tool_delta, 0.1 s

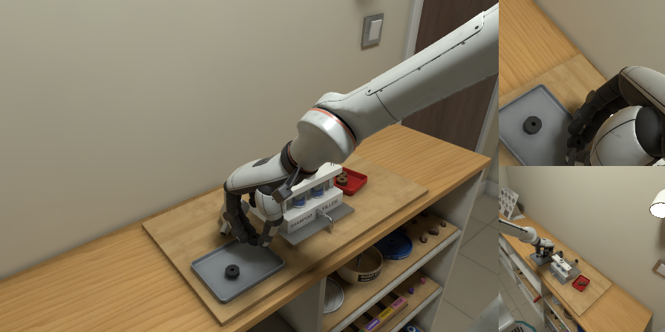R -10 502 567, 0 100 1, -80 -1 60, 17, tips 21 47 176, 34 84 177, 9 85 178, -14 58 81, -31 59 73. Base. Camera 577, -2 52 85, 100 4 0

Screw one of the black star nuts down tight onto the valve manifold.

R499500494500500490485t501516495i499493498m500491496r500502499l500501499
